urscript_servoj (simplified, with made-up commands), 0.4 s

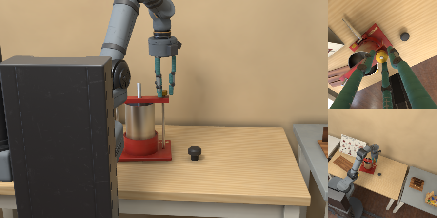R joints 17 2 27 94 -20 70 132, 571 -167 246, 0 -1 -100, 18 -98 0, 41. Torso joints 813. Base. Camera -1083 -339 723, 95 10 -31, 10 -100 -1
servoj([0.2912, 0.0306, 0.4729, 1.6345, -0.3412, 1.2145, 2.3113])
rq_move(173)
set_torso([0.813])
set_base([0.000, 0.000, 0.0000])

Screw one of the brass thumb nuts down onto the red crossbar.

servoj([0.3905, -0.1105, 0.4699, 1.6404, -0.3361, 1.2053, 1.4992])
set_base([0.000, 0.000, 0.0003])
